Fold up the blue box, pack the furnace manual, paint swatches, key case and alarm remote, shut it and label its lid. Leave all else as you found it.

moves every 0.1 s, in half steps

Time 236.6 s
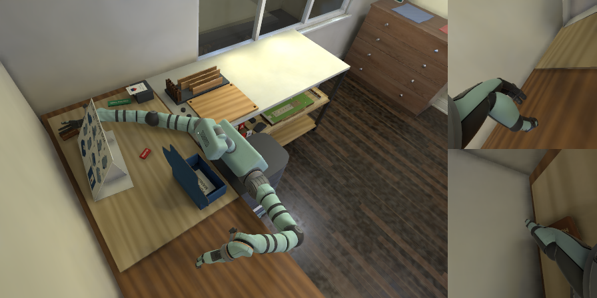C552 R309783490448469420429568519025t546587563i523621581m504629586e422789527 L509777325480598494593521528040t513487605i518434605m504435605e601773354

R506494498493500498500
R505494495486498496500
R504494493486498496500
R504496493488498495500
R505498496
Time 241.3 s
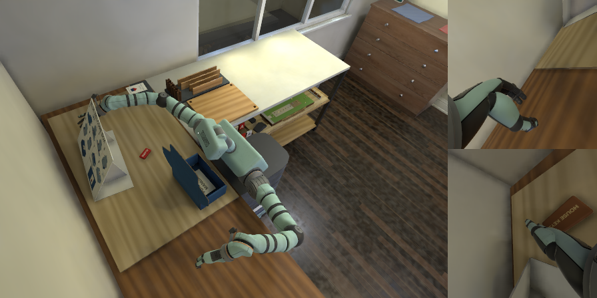C552 R327783503447496415445578531026t546587563i523621581m503631583e434776554 L509777325480598494593521528040t513487605i518434605m504435605e601773354

Rm501498503
R502498501502500499500
R499500502509498495500
R495504504516496491500
R494504502518496491500
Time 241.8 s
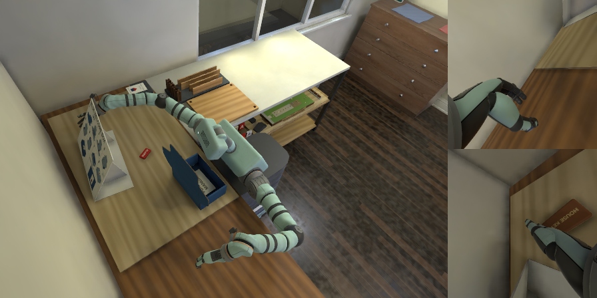C552 R326784503448504414447578535025t546587563i523621581m504629586e432777552 L509777325480598494593521528040t513487605i518434605m504435605e601773354

R497504505517498493500
R509502518513500494500
R521500529508502498500
R524498535506504498500
R522498535506504498500
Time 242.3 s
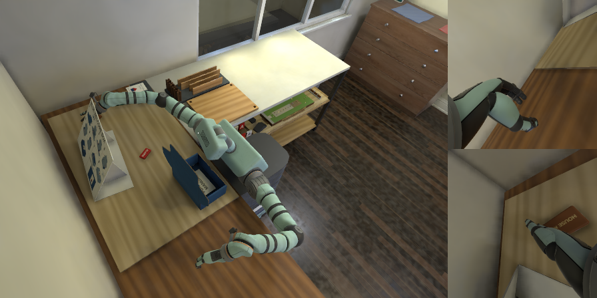C552 R328786508448515416451576544025t546587563i523621581m504628586e434775554 L509776325480598494593521528040t513487605i518434605m504435605e601773354

R522498533506504498500m499501499
R523500531506502498500
R528500525506502498500m499501498
R533500520506502498500m499501499
R535498519507500496500m499502498
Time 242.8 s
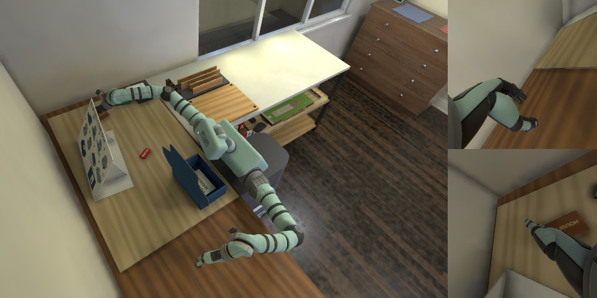C552 R334787515446520418453574549024t546587563i523621581m504628587e441768561 L509777325480598494593521528040t513487605i518434605m504435605e601773354

R535498519507500496500
R534500517508500498500m498500500
R529500515506500498500m498499501
R517498510m498499500
hold
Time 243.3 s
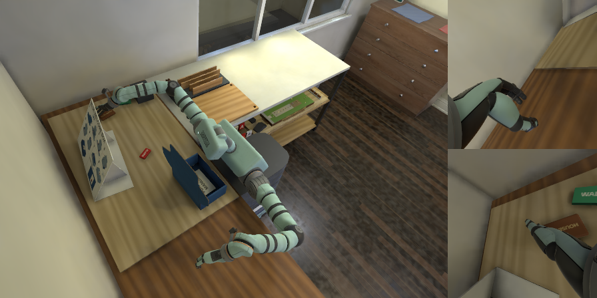C552 R342787520446525420455571553024t546587563i523621581m504627588e448762565 L509777325480598494593521528040t513487605i518434605m504435605e601773354

Rm499502496
hold
R500492500m499502496
R495472497m499503497
R493460506508498498500m500501499
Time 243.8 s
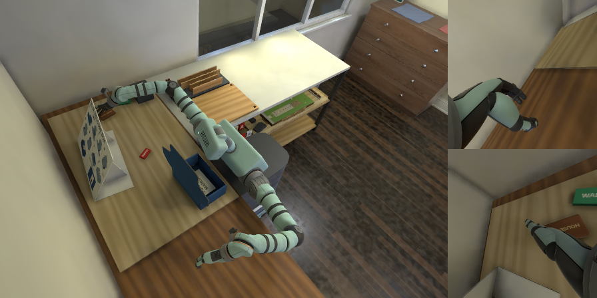C552 R341785519446526420455572553025t546587563i523621581m503629584e447763564 L509777325480598494594521528040t513487605i518434605m504435605e601773354

R505474540528498490500m501499502
R516492572547498482500m501499502
R521496588555498480500
R521498588555498480500
R522502583555498480500
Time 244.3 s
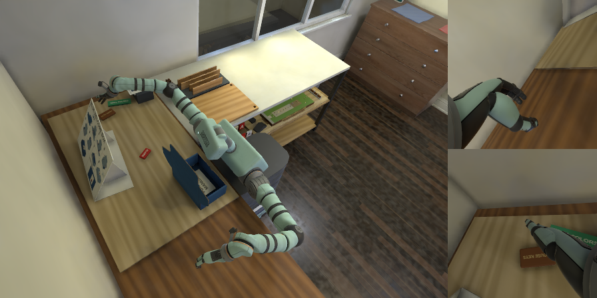C552 R344783538455563437462551577025t546587563i523620581m504628586e444764563 L509777325480598494593521528040t513487605i518434605m504435605e601773354

R522502583557498480500m500501500
R520502584557498480500
R520502586557500482500
R522502583557500482500m500500499
R520502571551498481500m500501498
